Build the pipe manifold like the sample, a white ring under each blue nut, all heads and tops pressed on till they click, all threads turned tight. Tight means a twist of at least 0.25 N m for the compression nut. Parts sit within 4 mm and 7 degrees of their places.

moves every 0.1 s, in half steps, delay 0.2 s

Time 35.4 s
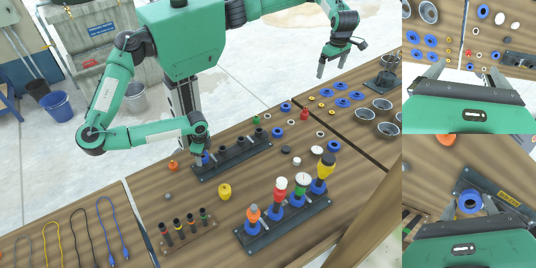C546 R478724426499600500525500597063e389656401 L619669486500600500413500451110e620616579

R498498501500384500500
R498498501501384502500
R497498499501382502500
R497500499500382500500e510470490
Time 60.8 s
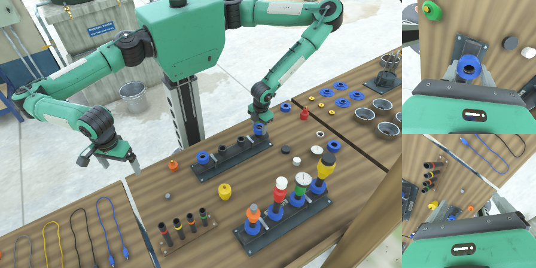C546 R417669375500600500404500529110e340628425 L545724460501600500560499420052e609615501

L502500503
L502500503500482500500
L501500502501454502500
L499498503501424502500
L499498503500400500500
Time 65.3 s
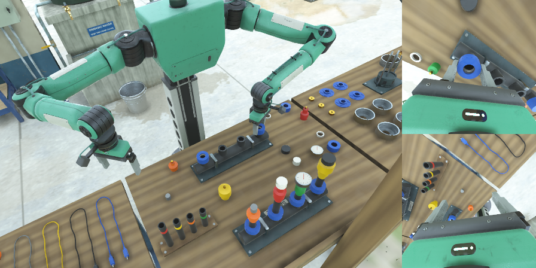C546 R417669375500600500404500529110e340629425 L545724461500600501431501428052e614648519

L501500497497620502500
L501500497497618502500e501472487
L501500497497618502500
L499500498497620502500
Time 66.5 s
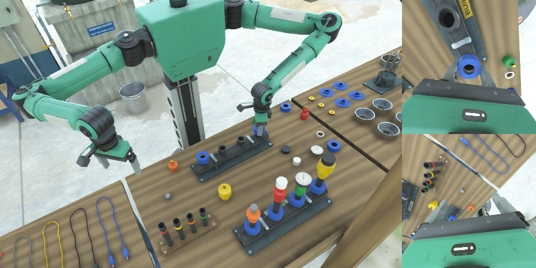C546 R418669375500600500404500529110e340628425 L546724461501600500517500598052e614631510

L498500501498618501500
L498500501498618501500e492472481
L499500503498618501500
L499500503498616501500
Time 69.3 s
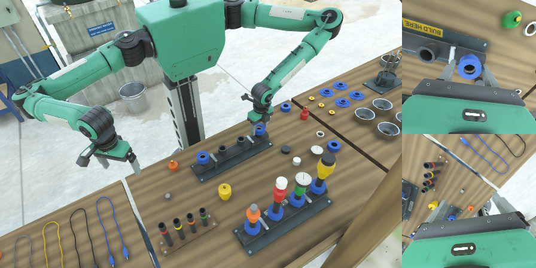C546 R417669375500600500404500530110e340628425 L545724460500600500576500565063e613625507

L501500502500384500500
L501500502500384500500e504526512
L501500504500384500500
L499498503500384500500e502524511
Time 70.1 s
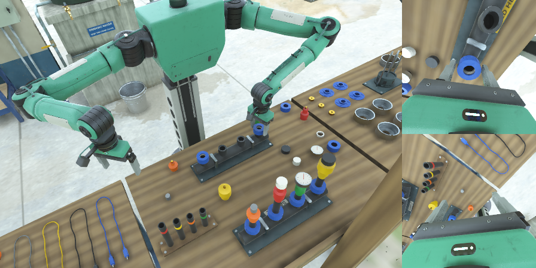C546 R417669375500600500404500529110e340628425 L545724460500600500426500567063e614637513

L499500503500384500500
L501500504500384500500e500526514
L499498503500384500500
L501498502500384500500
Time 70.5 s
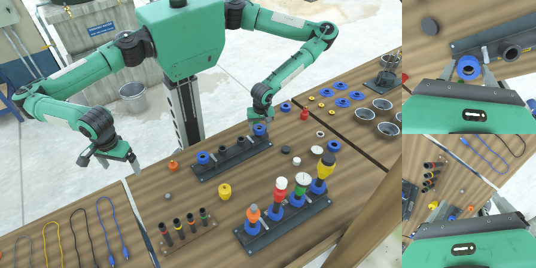C546 R417669375500600500404500529110e340628425 L545724460500600500401500488063e615642516

L501500502501384502500e499526513
L501498502501384502500
L499498503500384500500
L499498503500384500500e496526512
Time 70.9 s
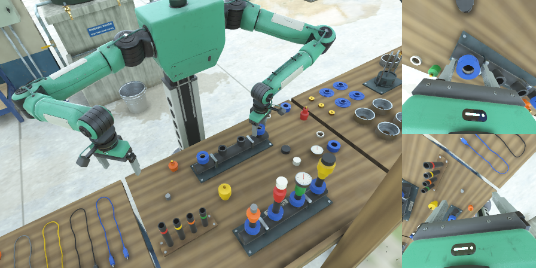C546 R417669375500600500404500529110e340628425 L545724460500600501443500418063e614648519

L501500502500390500500
L501500502500406500500
L499500503500428500484e497516507
L502498503500460500500
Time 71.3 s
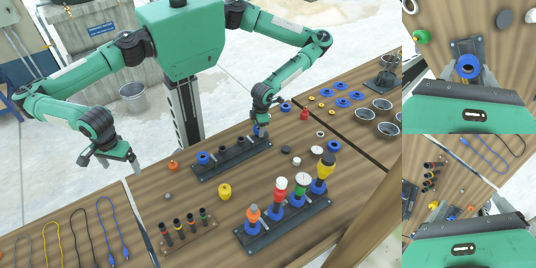C546 R417669375500600500404500529110e340628425 L545724460500600500513500401063e614654521

L501498502
hold
L502498499497506499500
L502498499497532499500
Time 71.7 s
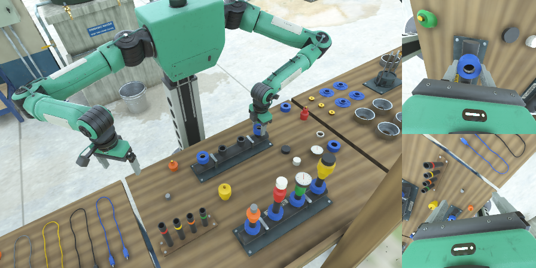C546 R417669375500600500404500530110e340628425 L545724461500600501546501411052e613656522

L502498499497562499500
L502498499497590499500e504476488
L502498499497608499500
L502498499497616499500
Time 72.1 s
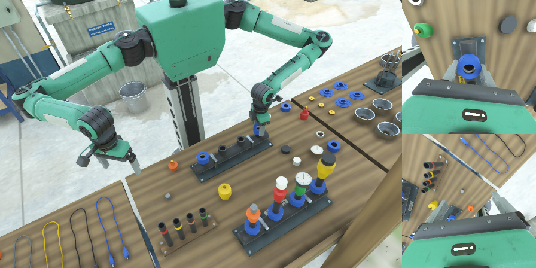C546 R417669375500600500404500529110e340628425 L545724461500600501517501402052e613655522

L502498499497620499500e504470485
L502498499496620501500
L501498497497618502500e503468486
L501498497497618502500
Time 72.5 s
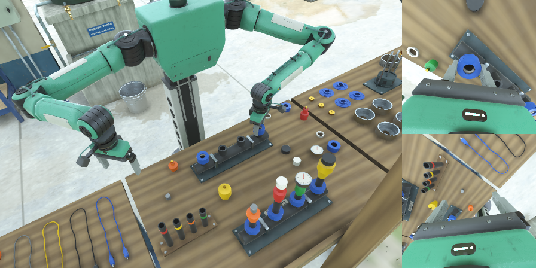C546 R417669375500600500404500529110e340628425 L545724461500600501448501415052e614649519

L501498497497620502500
L501498497497620502500e501472487
L499500496497618502500
L498500497498618504500
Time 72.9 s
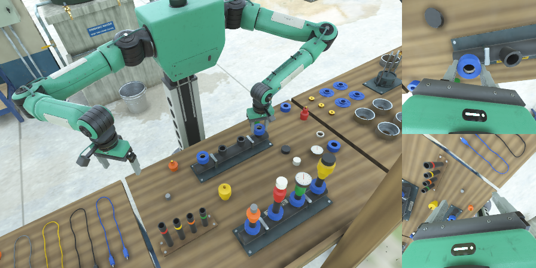C546 R418669375500600500404500529110e340628425 L546725461501600501400501494052e614643516

L498500497498620504500e501468487
L498500497499620503500
L496500498499620503500
L497500499499620503500
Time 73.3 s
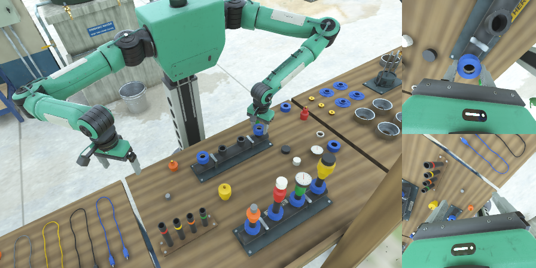C546 R418669376500600500404500529110e340628425 L546725461501600500430500571052e614637513

L497500499499618503500e496470483
L497500499498618501500
L496500501498618501500
L496500501498620501500
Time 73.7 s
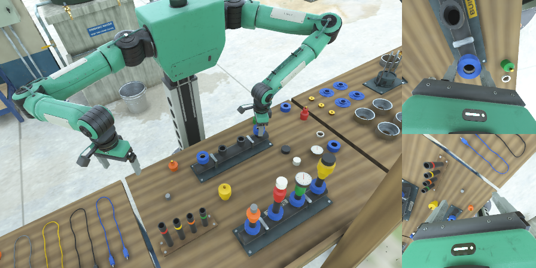C546 R418669375500600500404500530110e340628425 L546725461500600500507500600052e614632511

L497500502498620501500e491470480
L497500502498620501500
L497500502498618501500
L498500504498618501500
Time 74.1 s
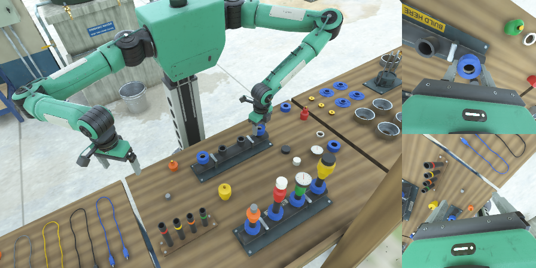C546 R418669375500600500404500530110e340628425 L546725460501600500580499560052e612626507

L498500504498618501500e495494493
L499500503498618501500e500502500
L499500503499614503500
L499500503499598503500
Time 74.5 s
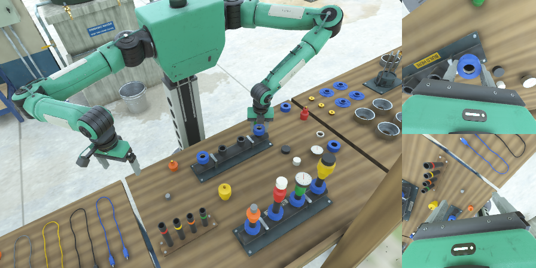C546 R417669375500600500404500530110e340628425 L545725460501600500598499480052e611622504

L499500503499572503500
L501500504499540503500
hold
hold
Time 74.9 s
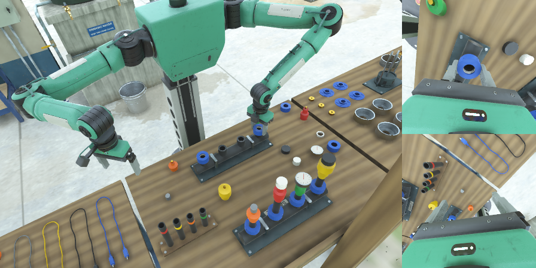C546 R417669375500600500404500530110e340628425 L545725460501600500567499426052e610620503

L502500503501500502515
hold
hold
L499498503
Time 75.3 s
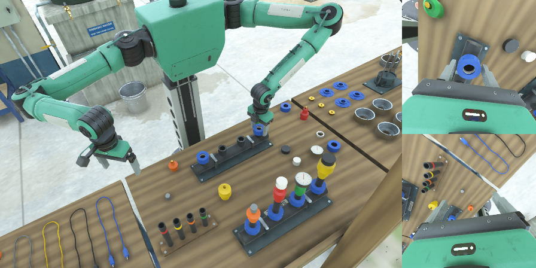C546 R417669375500600500404500530110e340628425 L545725460501600500565500424062e610620503

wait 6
L502500503
hold
hold
L499494503
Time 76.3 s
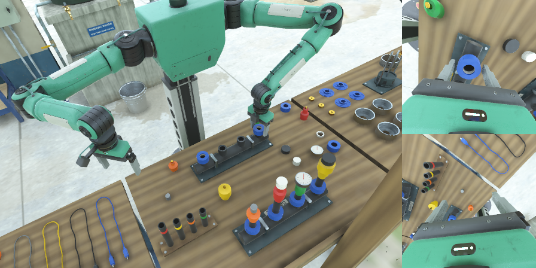C546 R417669375500600500404500530110e340628425 L545725460500600500565500424067e610620503

L499478503
L502462506
L507458517497496499500
L513468533500490500496
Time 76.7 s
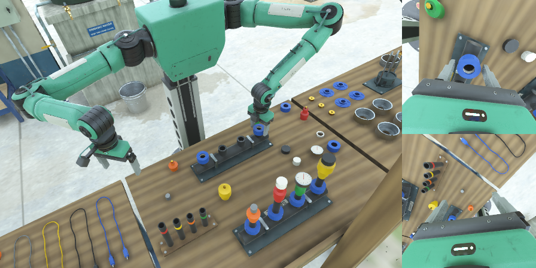C546 R417669375500600500404500529110e340628425 L545723461500600501565500424067e611619504

L525494561500478500500
L535520585500466500495e532512571
L541534603500456500500e538536598
Re504500495 L544538606500450500497e541560627
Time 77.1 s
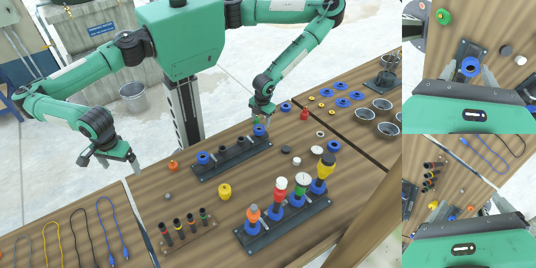C546 R417669375500600500404500529110e340628425 L548718467500600500571500429063e615615512

L543540609500448500500e532576648
L542542607500448500500e520572659
L539550599500452500500e504554640
Re505510497 L532560582500460500500e495540603
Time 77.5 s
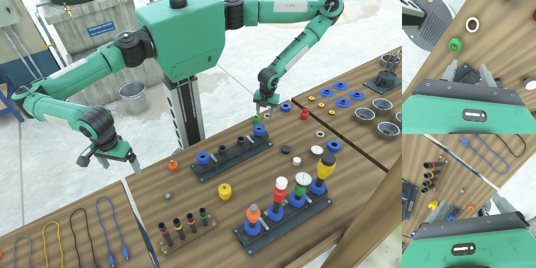C546 R418669375500600500404500529110e340628425 L557726489500600500591500458055e622627538

L520556550500474500500e494530555
L509546520500486500500e494530519
L503526505e497518502
Le497510499
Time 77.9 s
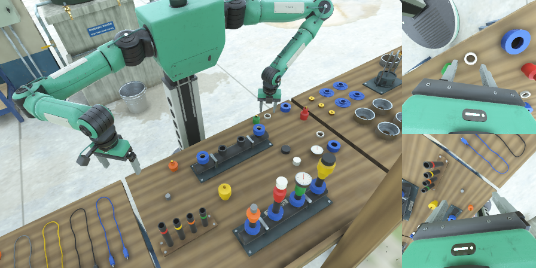C546 R418669376500600500404500529110e340629425 L564738506500600500599500486055e622636561

L499500503500500500500
hold
hold
L500508500
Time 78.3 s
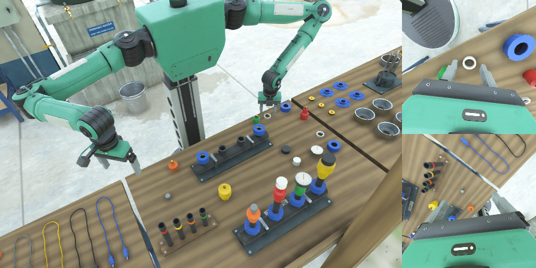C546 R418669375500600500404500529110e340629425 L564741507500600500599500488055e622639562

L500518500
L500522500
L500518500
L498512501
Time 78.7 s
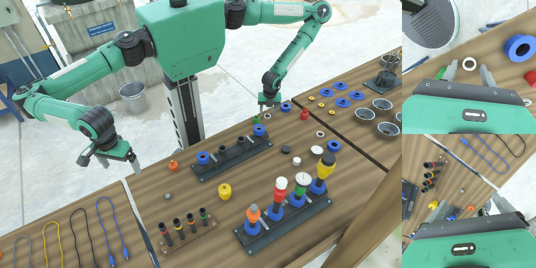C546 R418669375500600500404500529110e340629425 L565743507500600500599500488055e622640561

L499504503
hold
L501498502500500500477
hold
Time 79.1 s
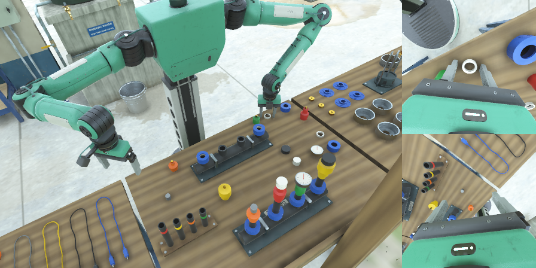C546 R418669375500600500404500529110e340629425 L564746506500600500599500488055e622641560

hold
L498498501
hold
L498498501500500500497
hold
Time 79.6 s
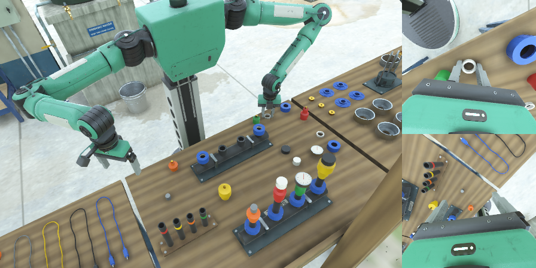C546 R418669375500600500404500530110e340629425 L565746506500600500599500488035e622641560

hold
L500480500500496500500
L497458495500490500500
L481438476500478500500
L463428453500464500500
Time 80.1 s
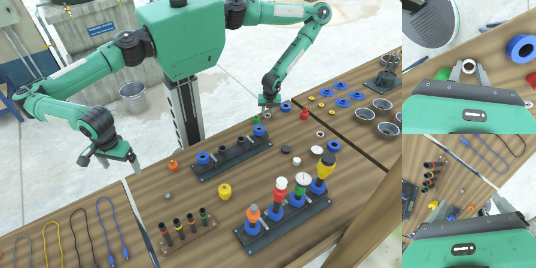C546 R418669375500600500404500529110e340629425 L564743506500600500600500490035e622640560

L448432431500452500500
L440442420502442499500
L437446415502436499500e489514381
L438448417500434500500e481510384
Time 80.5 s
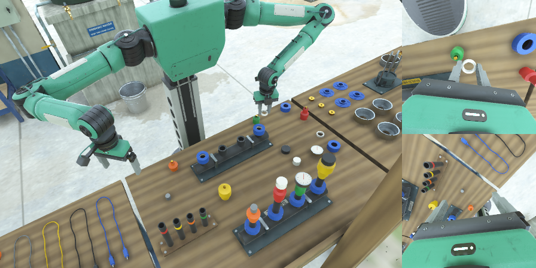C546 R418669375500600500404500530110e340629425 L556729494500600500598500519035e622639553

L439448418500432500500e476510391
L437448419500432500500e470510392
L436448418500432500500e463508394
L437450415500434500500e459506397
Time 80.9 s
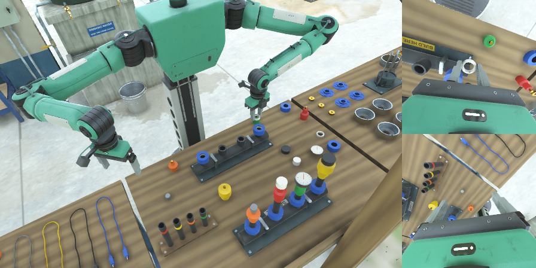C546 R418669375500600500404500529110e340628425 L543718476500600500577499563035e619642528

L439460415500442500500e452506402
L441476422498450501500e450510413
L454504440498460501500e456518436
L470532460498472501500
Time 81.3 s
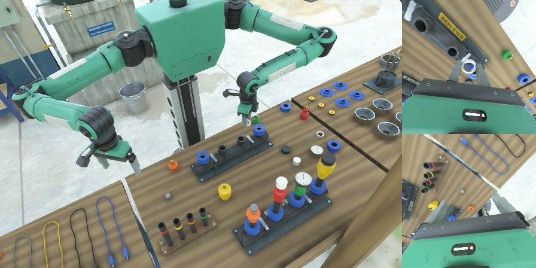C546 R417669375500600500404500530110e340628425 L529709457501600501542499591035e610643506

L485546481500482500500
L495544496
L501526502498496501500
hold
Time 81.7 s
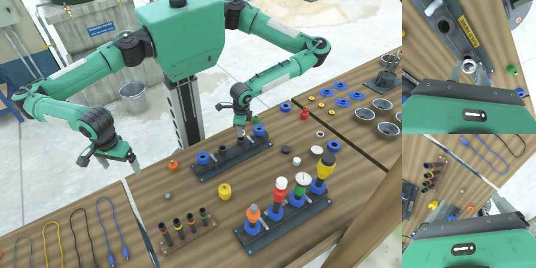C546 R417669375500600500404500530110e340628425 L523715449500600501524499597035e602648497

hold
hold
L500512500
L499524498
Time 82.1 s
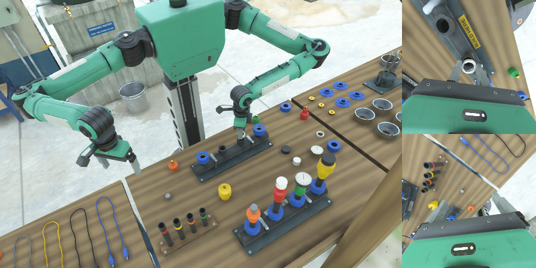C546 R417669375500600500404500529110e340628425 L523718449500600500523500597035e602651497

L499526498
L498520501
L499510503
hold
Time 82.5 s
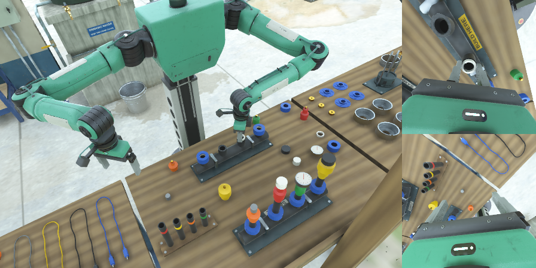C546 R417669375500600500404500530110e340628425 L523722449500600500523500597035e601653497

hold
L501498502
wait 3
L501498504500500500517
hold
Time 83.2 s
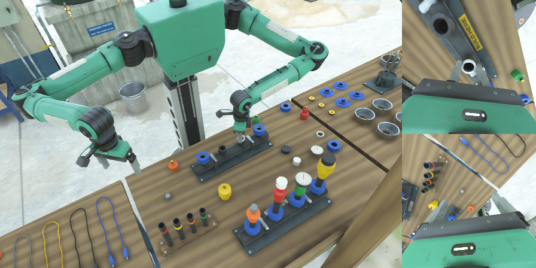C546 R417669375500600500404500529110e340628425 L523723449500600500523500597035e601653497

hold
hold
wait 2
L502480503500498500500
L506460508500494500503
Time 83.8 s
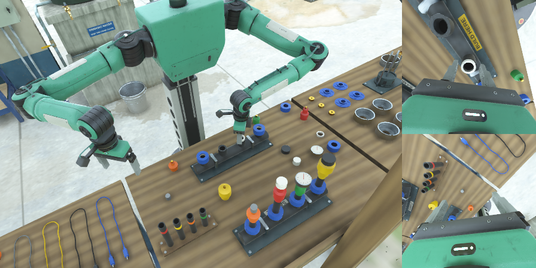C546 R417669375500600500404500529110e340628425 L523723449500600500523500597052e601653497

L523454526500486500500
L543462545500476500503
L566482568500462500500
L581500585500450500505
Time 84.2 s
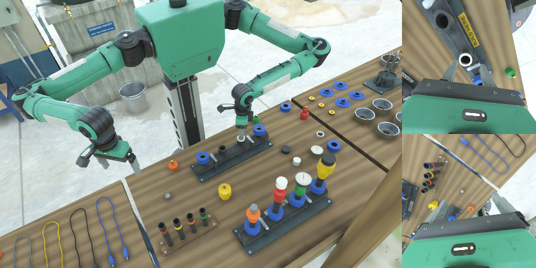C546 R417669375500600500404500529110e340628425 L526716452500600500516500599058e603650499

L588512592500442500500
L588514592500438500504
L587514591502434499500e539482638
L586512589502432499505e529476640
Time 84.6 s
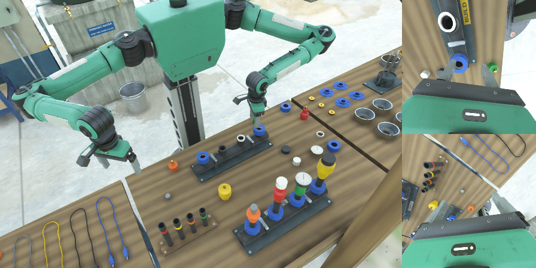C546 R418669375500600500404500529110e340628425 L543716469500600500478500598067e615649522

L586514589500430500500e518470646
L586514589500430500500
L587514591501432502500
L587514591501434502500
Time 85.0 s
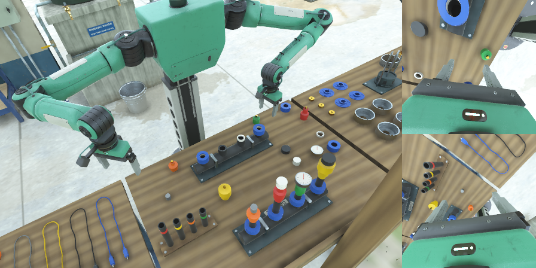C546 R417669375500600500404500529110e340628425 L561719488500600499433500574072e621645553

L586518589502438499500
L583526586502442499500
L572546577500448500500
L559562561500458500500
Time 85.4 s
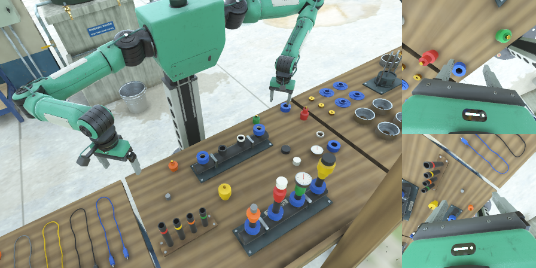C546 R418669376500600500404500529110e340628425 L580723508500600500406500535072e618635582

L536562538500472500500
L514550517502484499500
L502528503500492500500
L498508501
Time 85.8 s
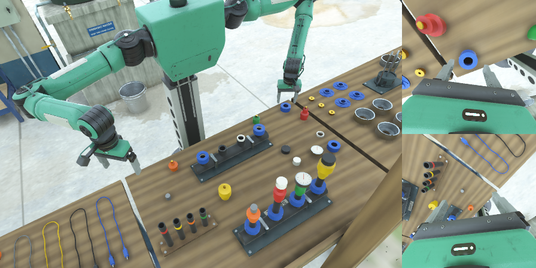C546 R418669376500600500404500529110e340629425 L591735519500600500400500509072e614630594

hold
hold
hold
hold
